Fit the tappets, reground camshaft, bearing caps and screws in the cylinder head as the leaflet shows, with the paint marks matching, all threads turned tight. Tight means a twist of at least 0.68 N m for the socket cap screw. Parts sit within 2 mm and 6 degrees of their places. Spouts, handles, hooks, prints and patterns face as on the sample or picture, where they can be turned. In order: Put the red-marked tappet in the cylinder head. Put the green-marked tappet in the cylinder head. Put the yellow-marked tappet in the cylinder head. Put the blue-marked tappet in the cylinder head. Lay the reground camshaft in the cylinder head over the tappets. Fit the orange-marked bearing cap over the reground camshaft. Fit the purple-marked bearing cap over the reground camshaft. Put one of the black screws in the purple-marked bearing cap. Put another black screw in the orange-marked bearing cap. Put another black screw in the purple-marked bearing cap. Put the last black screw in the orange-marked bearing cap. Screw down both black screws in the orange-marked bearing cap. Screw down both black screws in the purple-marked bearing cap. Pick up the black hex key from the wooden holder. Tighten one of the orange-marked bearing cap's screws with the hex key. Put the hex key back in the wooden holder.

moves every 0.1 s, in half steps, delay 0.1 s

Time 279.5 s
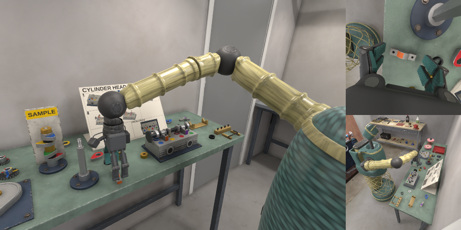C520 R456604386500600500447500585089e555511444

R501524498
R500520500
R500514500
hold
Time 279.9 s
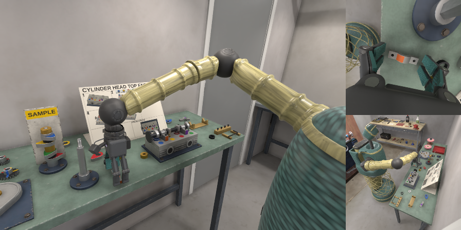C520 R456609386500600500447500585089e554514445

R500502500
hold
R500500500500498500500
hold
hold
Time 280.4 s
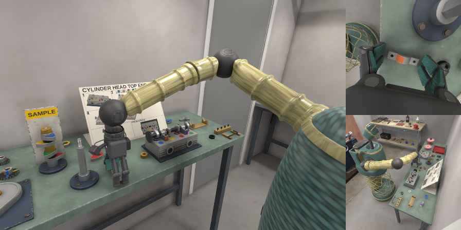C520 R456610386500600500446500584089e554514445

R500500500500500500460
R500500500500500500460
R500500500500500500460
R500500500500500500460
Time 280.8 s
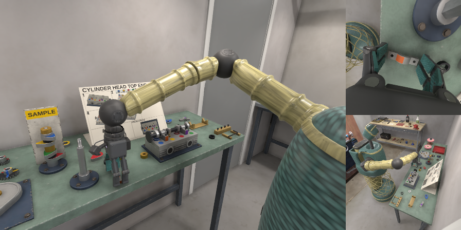C520 R456610386500600500446500584072e554514445

R500500500500500500490
R501500498500500500490
R501500498500500500490
hold
R500500500
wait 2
R502476501
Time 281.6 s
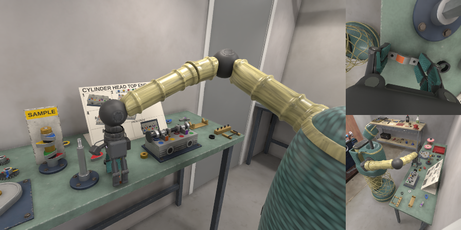C520 R456610386500600500446500584071e554514445

R503448503
R510426513
R518416525
R532422544500498500500
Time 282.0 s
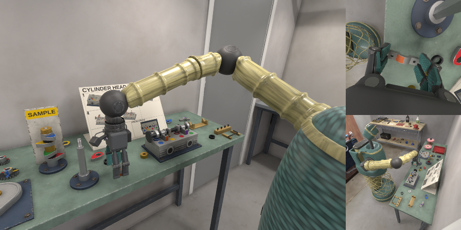C520 R457597388500600500446500584071e560507446

R542436554
R550452566501496498500
R554462572501496498500
R555470575501496498500
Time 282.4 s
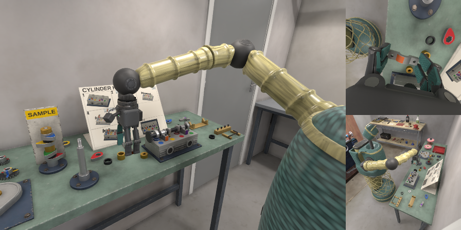C520 R467584401500600500444500583071e576503453

R555474575500494500500
R555472575500494500500
R557472576501496498500
R557478576501496498500
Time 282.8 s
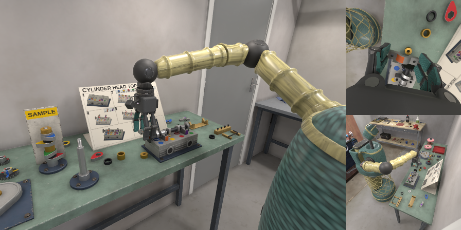C520 R478579415499600499441500581071e589503459

R555486575501496498500
R548502566501496498500
R539518553
R522530531
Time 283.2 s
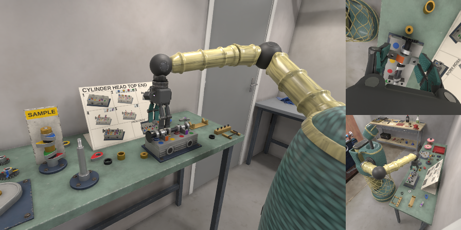C520 R490576431500600499439500579071e605505464

R508534512
R500522500
R498506499
hold
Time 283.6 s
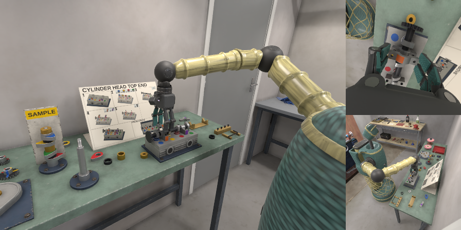C520 R493583435500600500439501579071e608508466

R501500498
hold
hold
hold
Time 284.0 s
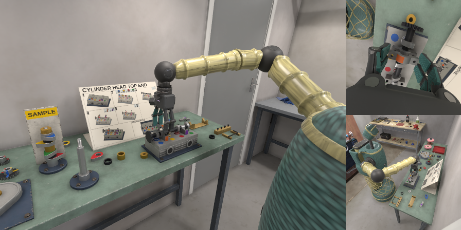C520 R494583435500600500439500579071e608508466

hold
R498502499500498500500
R498504499
R498508499
R500510500
R501510498
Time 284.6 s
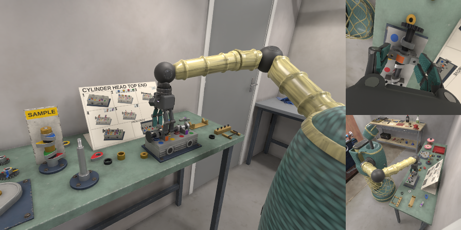C520 R493584435500600500438501578071e608508467

R501510498
R500510500
R500512500
R500512500
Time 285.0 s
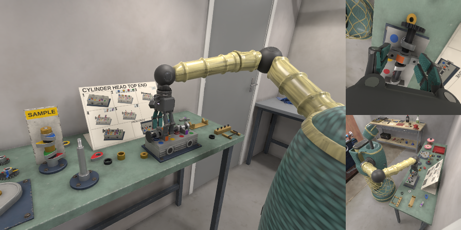C520 R493586435500600500438500578071e608509467

R501508498
hold
R500500500
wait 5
R498500499500500500516
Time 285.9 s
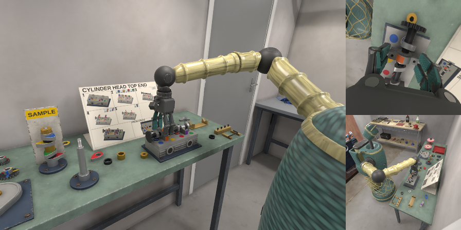C520 R493587435500600500438501578071e608509467

hold
R501500498
hold
hold
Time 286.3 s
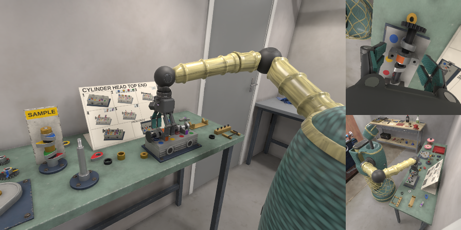C520 R493587435500600499438501578087e608510467

hold
R501474507500498500500
R505452519500494500500
R517454548500486500503
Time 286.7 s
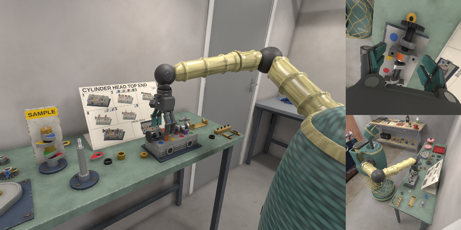C520 R494582437500600499436501577087e609508467

R526472578502476501500
R532490596500468500500
R533504598500464500500
R531512597502460501500
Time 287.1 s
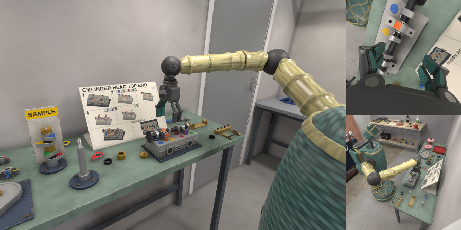C520 R500579454500600499423501563090e617511469

R531514597502456501500
R533514598503454499500
R531514597503454499500
R531514597502454501500
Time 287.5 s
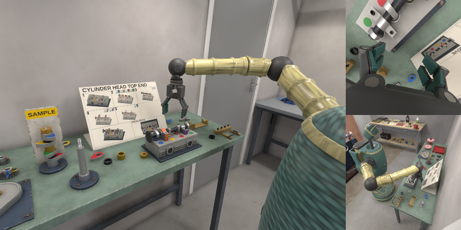C520 R507582476500600499406500534090e626518473

R531514597502454501500
R531514597503454499500
R531514597503454499500
R532514596502456501500e516530509
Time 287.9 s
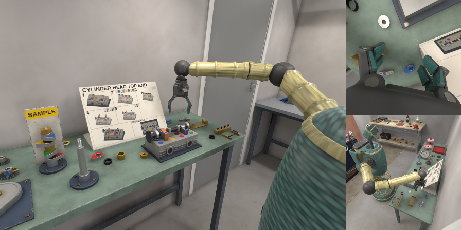C520 R515585500500600499400500495090e632526475

R532514596502458501500e510530508
R531518597503462499500e504526506
R529526592503466499500
R524536577502474501500
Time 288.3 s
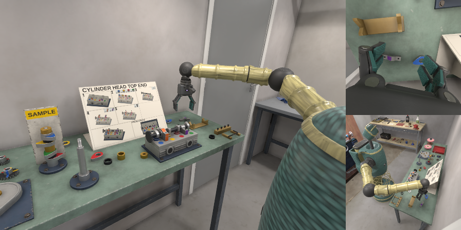C520 R522590522500600499406500466090e633532477

R518544560502482501500
R510546534
R502540512503496499500
R499522502
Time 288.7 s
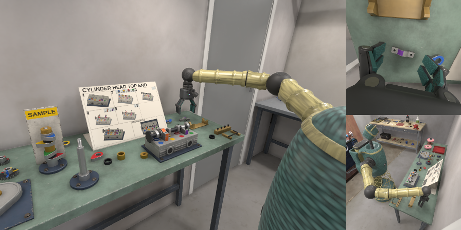C520 R525599530500600499410500457090e633537478

hold
R499500497
hold
hold
hold
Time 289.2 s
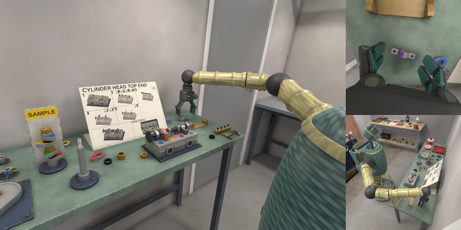C520 R525600530500600500410500457090e633538478

hold
hold
hold
R499498497
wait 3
R498514499
R497528501
R497534501
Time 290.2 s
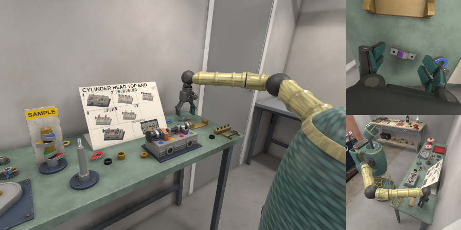C520 R525603530500600500410500457090e633539478

R497532501
R498524499
R499516497
R501508498
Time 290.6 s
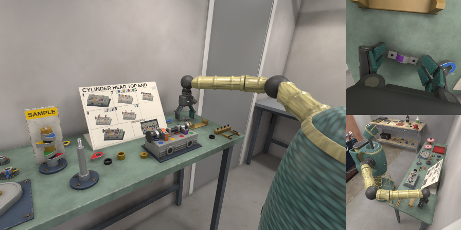C520 R524609531500600500410500457090e632541479

hold
hold
hold
R499498497500500500460
R498498499500500500460
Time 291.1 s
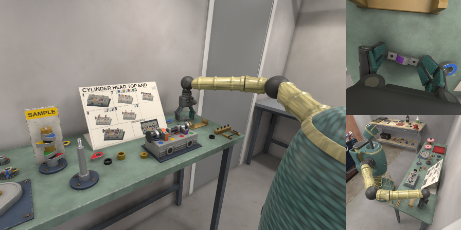C520 R525610531500600500410500457089e632541479

R498498499500500500460
R499500497500500500460
R501500498500500500490
R500500500500500500490
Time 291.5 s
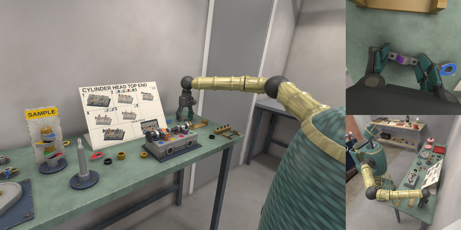C520 R525609531500600500410500457071e632541479

R500500500500500500490
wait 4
R499474497
R499446493500502500500
R498424480500506500500
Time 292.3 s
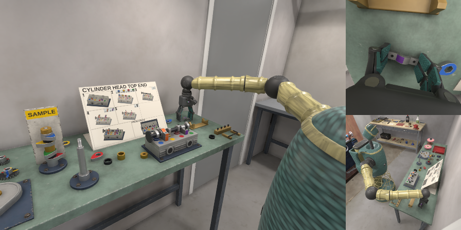C520 R524606531500600500410500457071e633539478

R496416464500512500500
R494424441500522500500
R491440423500532500500
R490458409498542499500
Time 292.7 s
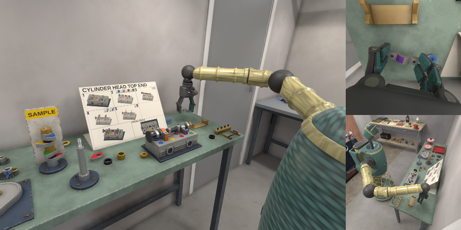C520 R524591523500600500406500467071e635532477

R489470402498548499500
R489476402498552499500e513484495
R490478400497556501500e511482494
R490480400497558501500
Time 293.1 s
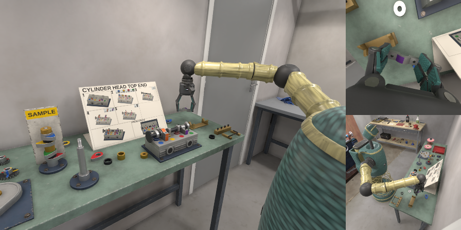C520 R521583500500600501400500507071e639525475

R490480400497558501500
R490480400498558499500
R490480400496556498500
R488482400497552501500
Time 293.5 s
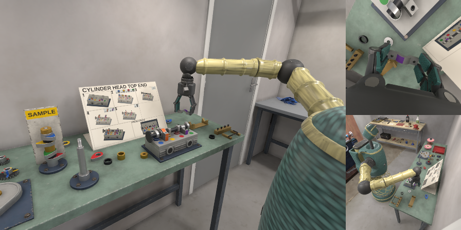C520 R519579478500600501413500549071e639518472

R488488400497548501500
R490498409498540499500
R492510425498532499500
R494522452497520501500
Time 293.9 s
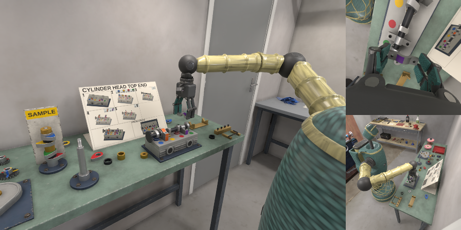C520 R517577458500600501434499575071e636512470

R497530477e493514506
R499522493
R498508499
hold
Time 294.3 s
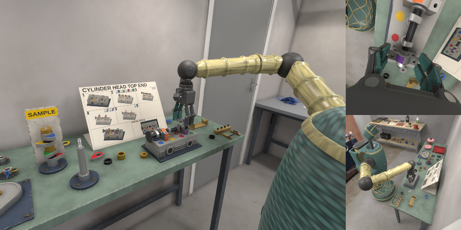C520 R516582453500600500438500579071e635514471

R499500497
hold
hold
hold
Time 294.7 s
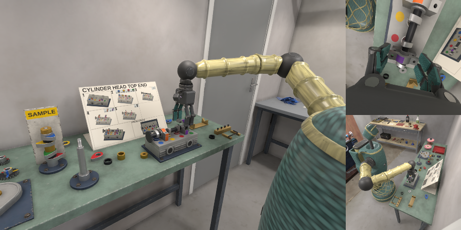C520 R516582453500600500438500578071e635514471

hold
R500502500500502500500
R497506501
R497510501
R500510500
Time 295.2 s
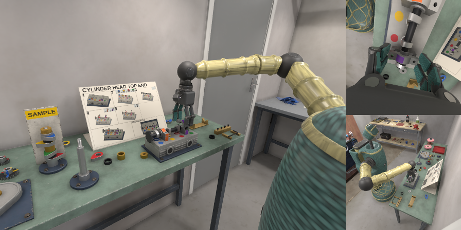C520 R516583453500600500439500579071e634514471

R501510498
R500510500
R498512499
R498510499
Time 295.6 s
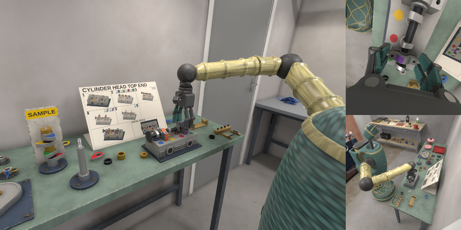C520 R516586453500600500439500579071e634515471

R500510500
R501508498
R501506498
R500500500
hold
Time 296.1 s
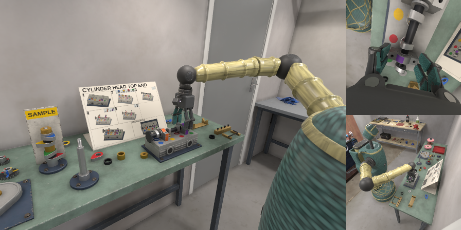C520 R516587453500600500439500579071e634515471

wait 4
R500500500500500500516
hold
hold
hold
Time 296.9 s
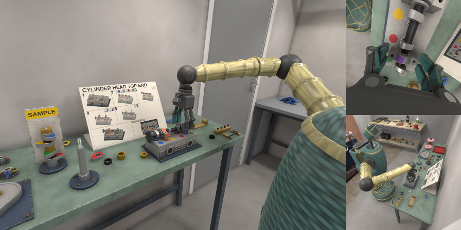C520 R516587453500600500439500579088e634515471

hold
hold
R499488497
R499476497
